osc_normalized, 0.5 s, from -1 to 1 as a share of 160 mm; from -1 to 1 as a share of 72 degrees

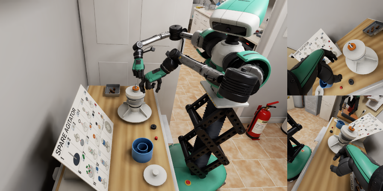R 450 -190 139, -21 4 -98, 17 99 0, 8, tips 15 30 124, 15 63 125, 6 43 74, -10 40 66, -22 39 60. L 439 114 240, 2 0 -100, -100 -1 -2, 53, tips 15 -13 124, 24 -80 126, 6 -81 125, -10 -40 66, -21 -39 59. Base. Camera 571 922 751, -10 -83 -56, -99 8 6

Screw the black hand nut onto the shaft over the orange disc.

[0.000, 0.000, 0.000, 0.000, 0.000, 0.000, 0.83, 0.000, 0.000, 0.000, 0.000, 0.000, 0.000, 0.000, 0.000, 0.000, 0.000, 0.000, 0.000, 0.000, 0.000, 0.000, -0.137, 0.181, -0.703, 0.000, 0.000, 0.000, -0.10, 0.000, 0.000, 0.000, 0.000, 0.000, 0.000, 0.000, 0.000, 0.000, 0.000, 0.000, 0.000, 0.000, 0.000, 0.000, 0.000, 0.000, 0.000]
